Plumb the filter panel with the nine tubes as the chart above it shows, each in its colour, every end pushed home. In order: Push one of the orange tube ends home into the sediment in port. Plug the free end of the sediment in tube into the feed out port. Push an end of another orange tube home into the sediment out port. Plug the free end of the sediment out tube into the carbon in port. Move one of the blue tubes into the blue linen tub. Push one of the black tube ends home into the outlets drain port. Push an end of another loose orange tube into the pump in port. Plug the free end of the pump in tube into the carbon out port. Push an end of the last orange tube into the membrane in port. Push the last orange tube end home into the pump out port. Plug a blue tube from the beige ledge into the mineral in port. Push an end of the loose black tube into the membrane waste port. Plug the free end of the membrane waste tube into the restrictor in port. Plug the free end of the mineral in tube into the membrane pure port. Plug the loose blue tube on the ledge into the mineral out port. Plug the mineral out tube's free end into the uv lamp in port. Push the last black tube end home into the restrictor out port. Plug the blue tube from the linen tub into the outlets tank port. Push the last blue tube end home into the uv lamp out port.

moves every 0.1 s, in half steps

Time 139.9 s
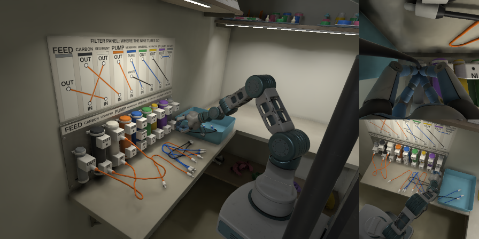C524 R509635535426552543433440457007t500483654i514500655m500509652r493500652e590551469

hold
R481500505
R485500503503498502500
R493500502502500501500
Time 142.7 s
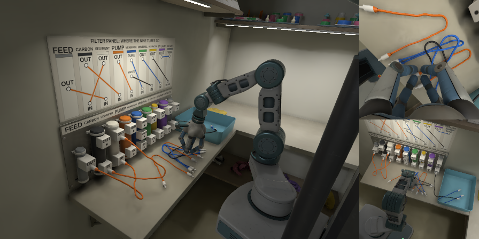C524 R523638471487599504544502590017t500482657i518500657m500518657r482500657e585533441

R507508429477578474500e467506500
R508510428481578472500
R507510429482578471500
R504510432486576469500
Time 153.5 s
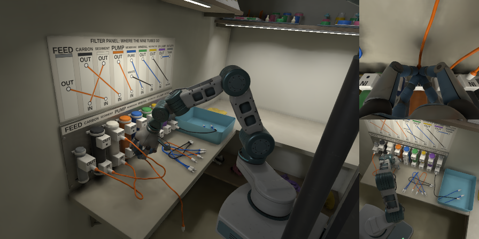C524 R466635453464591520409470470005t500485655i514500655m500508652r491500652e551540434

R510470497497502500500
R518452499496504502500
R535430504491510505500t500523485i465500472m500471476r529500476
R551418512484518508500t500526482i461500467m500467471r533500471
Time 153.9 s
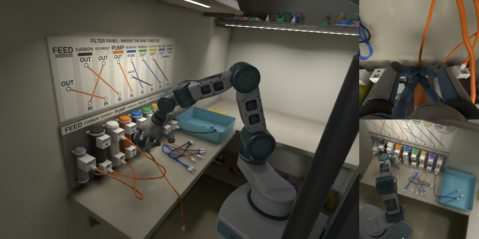C524 R471624453462591518409466476004t500485655i514500655m500508652r492500652e560537435

R565410520476524512500t500529479i458500462m500464466r536500466
R571408522472526514500t500531477i457500458m500462463r538500463
R564404522475526516500
R552398518479524517500i457500459r537500464
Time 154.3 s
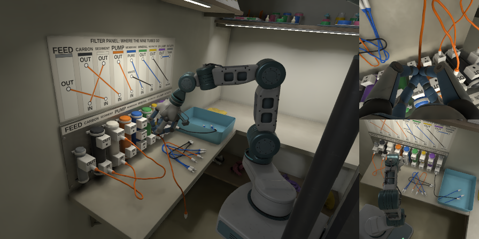C524 R485604457454588510411454500004t500485655i514500655m500508652r492500652e581532437

R534392511486520522500
R522386507492516527500
R515382504492516529500
R512382504492516529500
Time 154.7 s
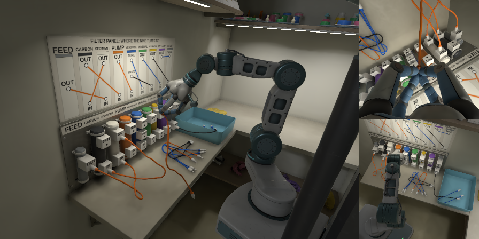C524 R489579458439578511423438514004t500485655i514500655m500508652r492500652e597531434

R511384506494514531500
R509384505494512531500t500529479i458500462m500465467r535500467
R510388503492512529500t500524484i464500470m500470474r530500475
R510396503494510528500t500521486i468500475m500474479r526500479
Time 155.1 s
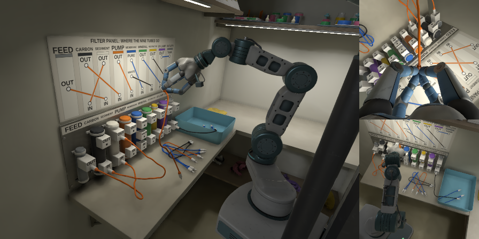C524 R491554459424564514440424524004t500485655i514500655m500508652r492500652e606532431

R508422503496508522500
R504450501496504515500t500523485i465500472m500471476r529500476
R500476500t500526482i461500467m500467471r533500472
Ri462500467r532500472
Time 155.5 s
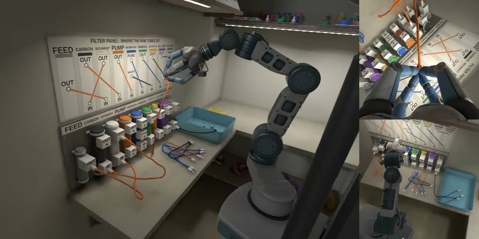C524 R492545460419557515448419527004t500485655i514500655m500508652r492500652e608533430

Rt500521487i467500475m500473479r527500479
hold
hold
hold
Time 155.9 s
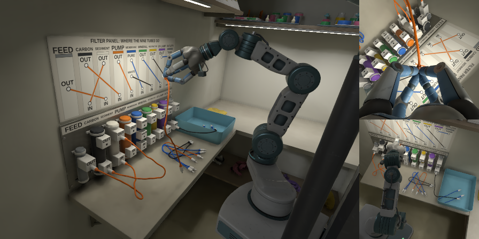C524 R492545460419557515448419527005t500485655i514500655m500508652r492500652e608533430

hold
hold
hold
hold
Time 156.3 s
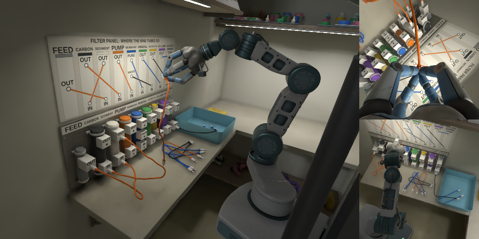C524 R492545460419557515448419527005t500485655i514500655m500508652r491500652e608533430

hold
hold
hold
hold
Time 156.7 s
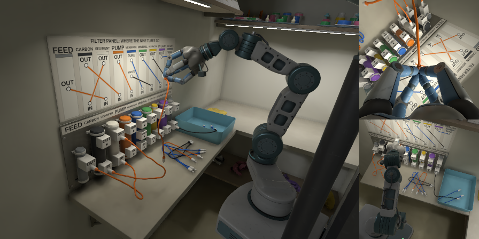C524 R492545460419557515448419527005t500485655i514500655m500508652r491500652e608533430

hold
hold
hold
hold
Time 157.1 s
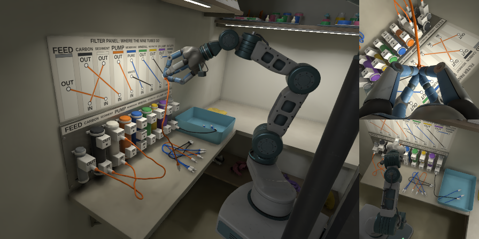C524 R492545460419557515448419527005t500485655i514500655m500508652r491500652e608533430

hold
hold
hold
hold
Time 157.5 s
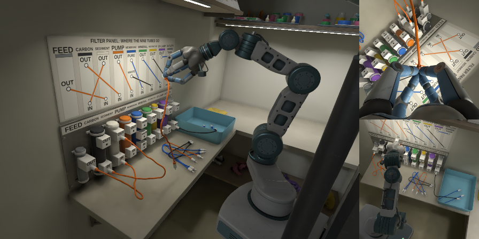C524 R492545460419557515448419527005t500485655i514500655m500508652r491500652e608533430

hold
hold
hold
hold
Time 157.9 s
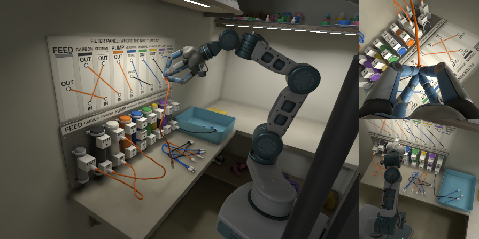C524 R492545460419557515448419527005t500485655i514500655m500508652r491500652e608533430

hold
hold
hold
hold
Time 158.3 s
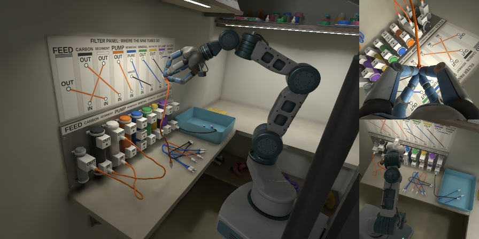C524 R492545460419557515448419527005t500485655i514500655m500508652r491500652e608533430

hold
hold
hold
hold
